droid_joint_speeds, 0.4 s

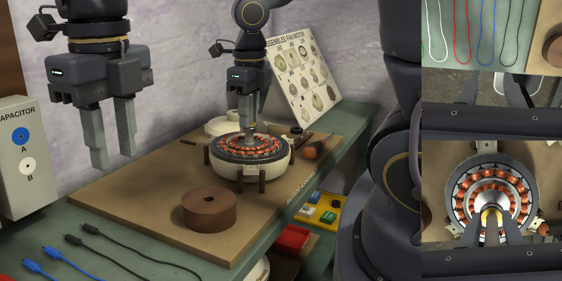R joints -9 32 9 105 -30 53 37, 437 -120 142, 0 0 -100, 1 -100 0, 30. L joints -8 9 -15 106 -20 64 2, 394 298 230, 0 0 -100, 0 -100 0, 34. Torso joints 542. Base. Camera 60 577 405, 53 -77 -37, -83 -56 -3

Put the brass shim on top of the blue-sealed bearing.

[0.00, 0.01, 0.00, 0.00, 0.00, 0.00, 0.00, 0.58, 0.00, 0.00, 0.00, 0.00, 0.00, 0.00, 0.00, 0.69, 0.000, 0.000, 0.000, 0.000]
